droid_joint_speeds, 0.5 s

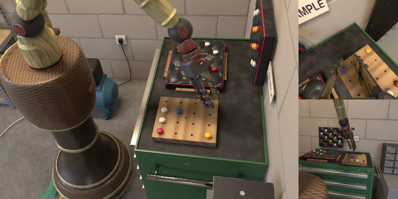R joints 9 34 11 91 -38 19 -122, 772 -170 74, 42 -27 -87, -55 -83 0, 36. Torso joints 334. Camera 770 -910 899, -20 64 -74, 98 18 -11

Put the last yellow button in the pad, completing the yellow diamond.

[0.22, 0.14, -0.01, -0.18, -0.02, 0.11, 0.13, 0.73, 0.000]
